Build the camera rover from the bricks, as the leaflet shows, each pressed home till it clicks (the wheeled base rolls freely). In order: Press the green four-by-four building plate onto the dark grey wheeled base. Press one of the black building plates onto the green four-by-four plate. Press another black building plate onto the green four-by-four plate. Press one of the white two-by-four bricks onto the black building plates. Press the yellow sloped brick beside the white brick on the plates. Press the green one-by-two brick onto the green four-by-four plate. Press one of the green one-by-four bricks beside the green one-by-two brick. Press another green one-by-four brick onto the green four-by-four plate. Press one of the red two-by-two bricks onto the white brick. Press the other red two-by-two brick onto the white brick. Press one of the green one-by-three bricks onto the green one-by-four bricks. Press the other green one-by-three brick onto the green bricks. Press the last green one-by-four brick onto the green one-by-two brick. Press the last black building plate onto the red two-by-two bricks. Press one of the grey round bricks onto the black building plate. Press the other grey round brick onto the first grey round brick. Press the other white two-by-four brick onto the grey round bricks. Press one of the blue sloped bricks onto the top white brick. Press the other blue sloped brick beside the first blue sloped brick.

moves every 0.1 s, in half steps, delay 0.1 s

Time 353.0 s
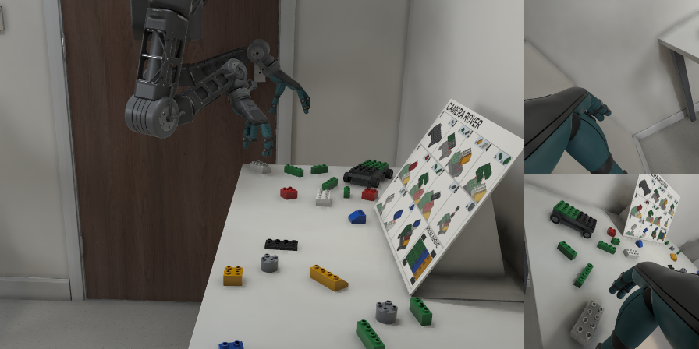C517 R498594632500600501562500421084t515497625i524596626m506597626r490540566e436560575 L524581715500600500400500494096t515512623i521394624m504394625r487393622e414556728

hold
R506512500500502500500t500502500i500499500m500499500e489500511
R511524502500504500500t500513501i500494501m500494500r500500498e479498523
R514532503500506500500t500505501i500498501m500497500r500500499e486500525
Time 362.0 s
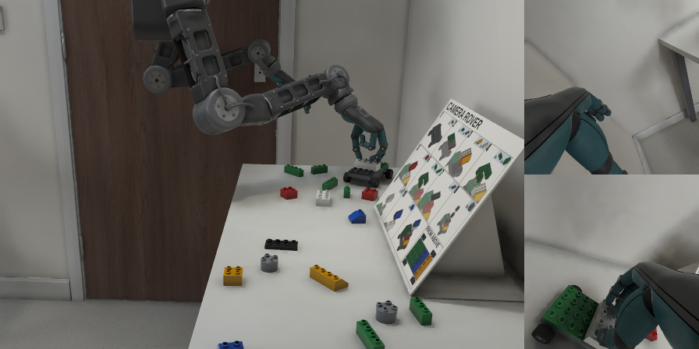C517 R574592609504600500583497445032t515522624i523574625m506562622r490540562e475558572 L525581715501600500400501494096t515512623i521394624m504394625r487393622e413556728

R482542498t500508499i500492499m500506502
R485532499t500505500i500494500m500505502r500501497
R489524500t500504499m500504501
R494514502i500495500m500504501r500501499
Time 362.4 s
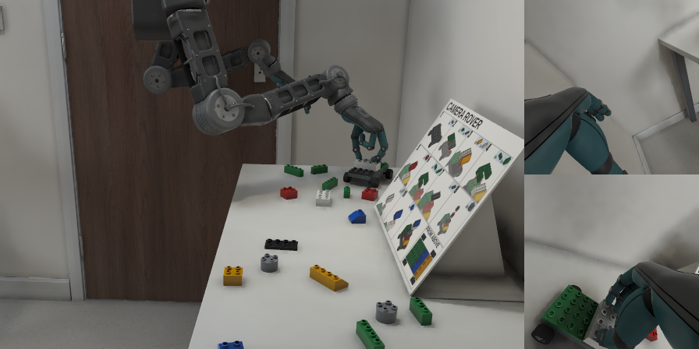C517 R574592609504600500583497445034t516521624i524574625m506566623r490541559e475558572 L525581714500600500400500494096t515512623i521394624m504394625r487393622e413556728

R496506501t500503499m500504501r500501500e512494498
R498500501t500505500i499494500m500503501
R500496500t500509499i499492499m500499500
R503488501t500511498i499491499m500498500r500501499
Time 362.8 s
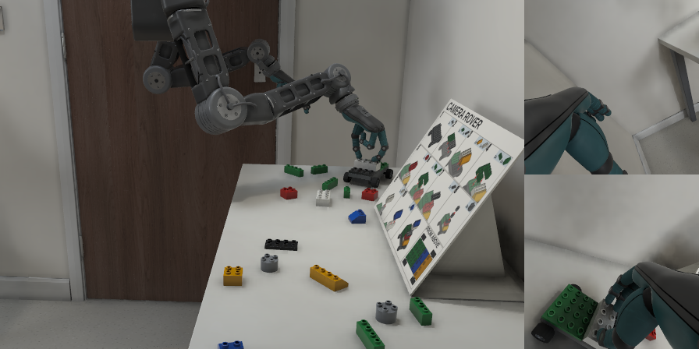C517 R574592609502600500583498445035t516521624i524574625m506569624r490542558e477557572 L524581715500600500400500494096t515512623i521394624m504394625r487393622e414556728

R503484501t500505499i500494499m500500501r500501498
R502486499t500501500i500496500m500503501r500500499
Rm500504501r500499502
Rt500498501i500501500r500498507
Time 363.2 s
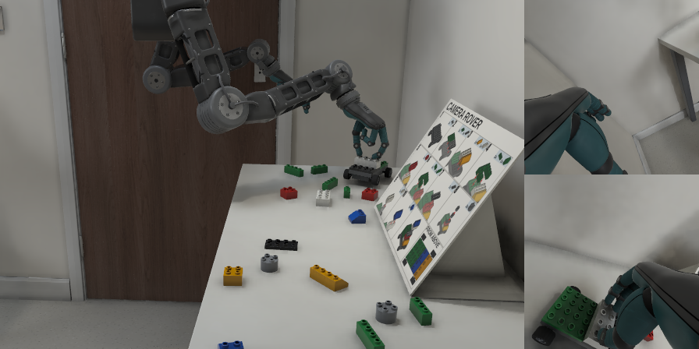C517 R574589610500600500584500445032t515524624i524571625m506569625r490543556e478557572 L524581715500600500400500494096t515512623i521394624m504394625r487393622e414556728

Rr500499507
Ri500502500r500499506
R500504500r500499504
R500510500
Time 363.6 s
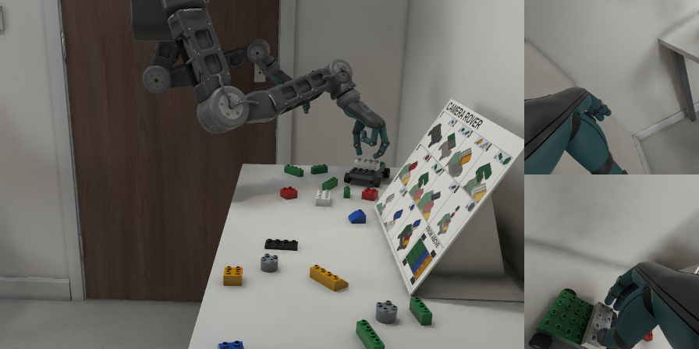C517 R574589610500600500584500445035t515522625i524572625m506572625r490541564e478557572 L524581715500600500400500494096t515512623i521394624m504394625r487393622e414556728

R496522500r500500501
R491532499
R487534499
R482544498
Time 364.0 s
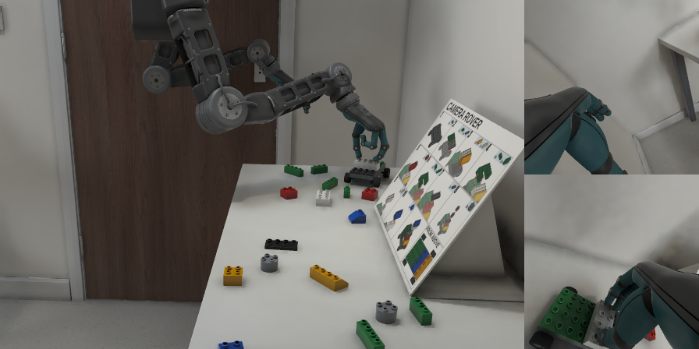C517 R574591610501600500584499445036t515521624i524572625m506572625r490540566e477557572 L524581715500600500400500494096t515512623i521394624m504394625r487393622e413556728

R480550497
R478554498497500503500m500501501
hold
R476554498
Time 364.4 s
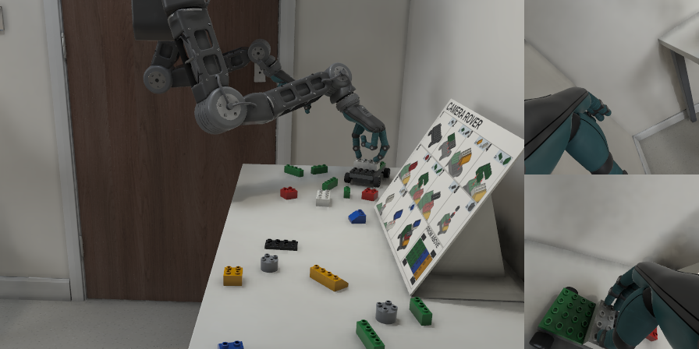C517 R574591610501600502584500446037t515520624i524572625m506572624r490540566e476557572 L525581714501600500400501494096t515512623i521394624m504394625r487393622e413556728

hold
Rt500502501m500501502
R480544499
R485534499
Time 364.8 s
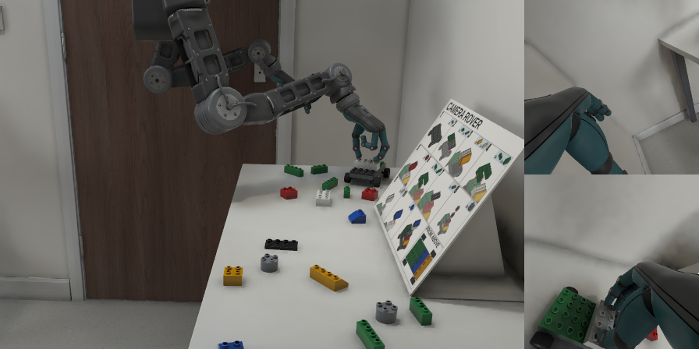C517 R574591609501600502584500446037t515521624i524572625m506572624r490540566e476557572 L525581714501600500400501494096t515512623i521394624m504394625r487393622e413556728

R492524501m500501503
R494514502
R496506501m500502502
R499500503
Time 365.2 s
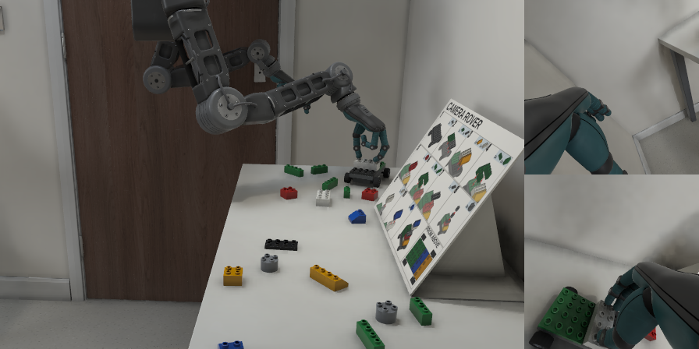C517 R574591609500600501584500445036t515521625i524572625m506571625r490540566e477557572 L525581715500600500400500494096t515512623i521394624m504394625r487393622e413556728

R501494502
R500488500t500499500
R500488500
Rm500499499
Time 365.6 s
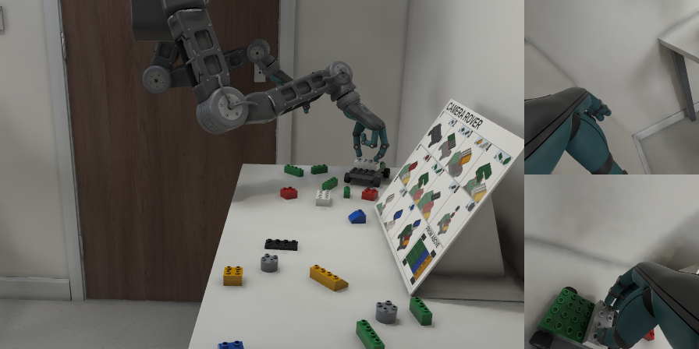C517 R574590610500600500584500445036t515522625i524572625m506574627r490540566e478557573 L524581715500600500400500494096t515512623i521394624m504394625r487393622e414556728

hold
Rm500499499
R502500499t500495499i500505500m500504499
R502494499t500483500i500517500m500517500
R500486500t500479500i500521500m500521500
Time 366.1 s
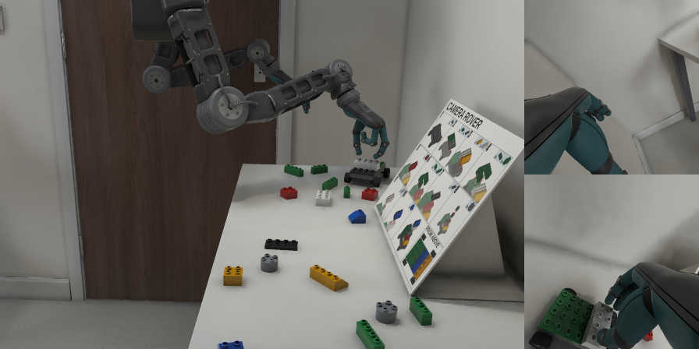C517 R574589610500600500584500445038t515520625i524573625m506573625r490540566e478557573 L524581715500600500400500494096t515512623i521394624m504394625r487393622e414556728

R499470496
R497458486e507494485
R486464452500504500500e490494463
R475482416500506500500e469494445
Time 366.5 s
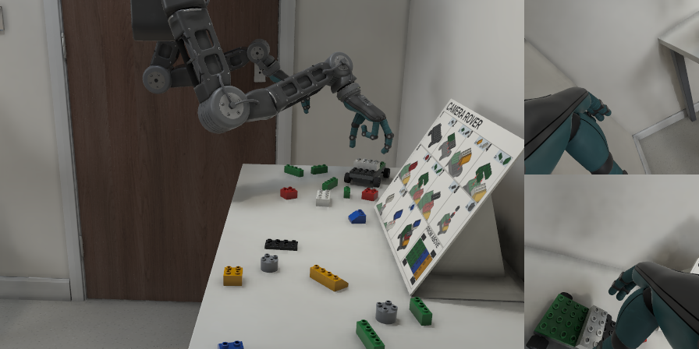C517 R574583609500600500584500445079t515500625i524594626m506594625r490540566e479556572 L524581715500600500400500494096t515512623i521394624m504394625r487393622e414556728

R468500397500508500500e451494437
R467508395500508500500e446490437
R468512397501508502500
R469512396501506502500
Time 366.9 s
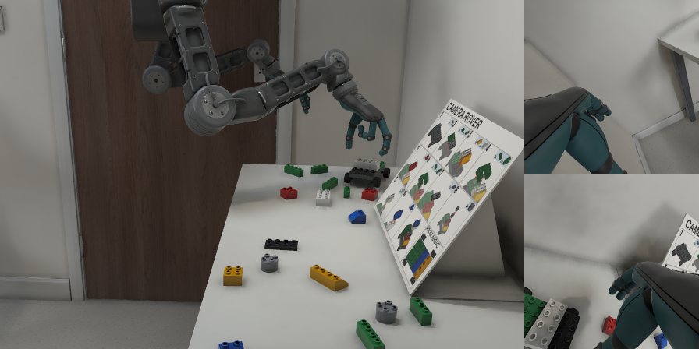C517 R568582589500600500581500441080t515499625i524594625m506594625r490540566e470555559 L524581715500600500400500494096t515512623i521394624m504394625r487393622e414556728

R469512396500506500500
R468510397498508501500
R468510397498508501500
R468510397500508500500e448470453
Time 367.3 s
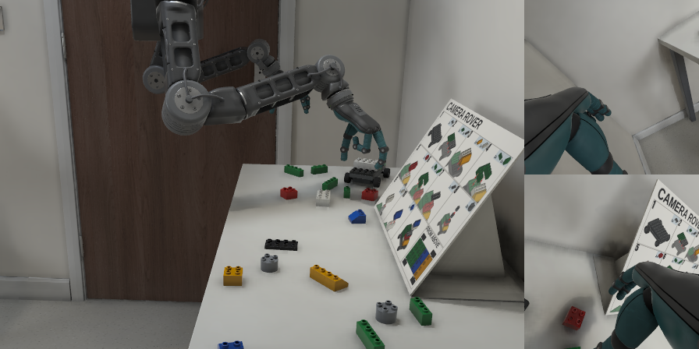C517 R562584568500600500578500437080t515499625i524594625m506594625r490540566e459551548 L524581715500600500400500494096t515512623i521394624m504394625r487393622e414556728

R469512394500508500500
R469512394500508500500
R468512397500508500500
R466510398500508500500
